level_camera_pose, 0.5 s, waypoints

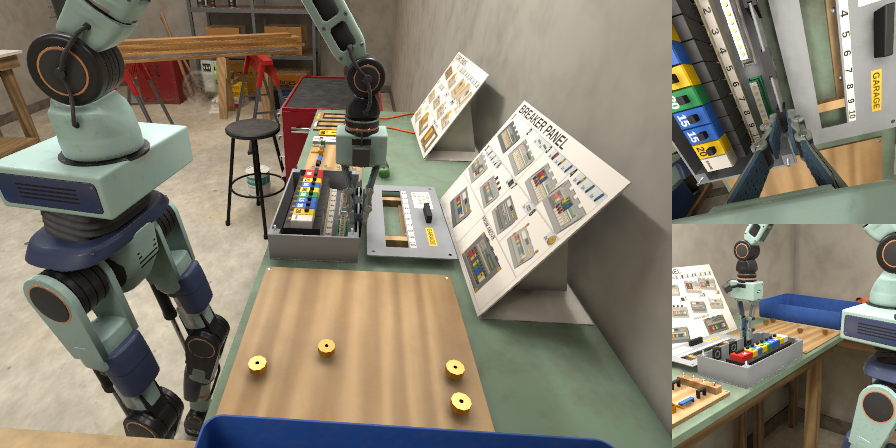R 52 421 723, 1 100 0, 100 -1 -5, 12. Base. Camera 486, 1 53 85, 100 -1 0
R513605431501600500600499495012 B500500500

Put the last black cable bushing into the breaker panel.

R513606431500600500600500494022
